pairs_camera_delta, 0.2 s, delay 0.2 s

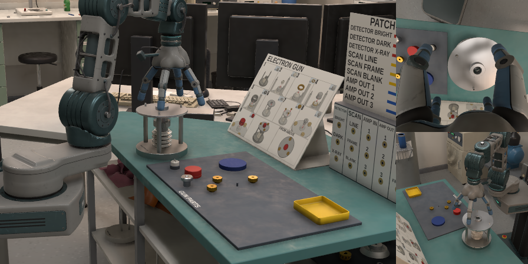R -81 -101 1864, -2 96 28, 26 -27 93, 160, tips 0 -93 157, 93 0 157, 0 94 157, -94 0 158. Base. Camera 625, 2 -96 -29

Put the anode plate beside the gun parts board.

position x=-28 y=-9 z=+27 rotation rx=+0.4 ry=+3.7 rz=+1.2 thumb thumb_x=+0 thumb_y=+0 thumb_z=+0 index index_x=+0 index_y=+0 index_z=+0 middle middle_x=+0 middle_y=+0 middle_z=+0 ring ring_x=+0 ring_y=+0 ring_z=+0 | base forward=+0 left=+0 turn_left=+0.0
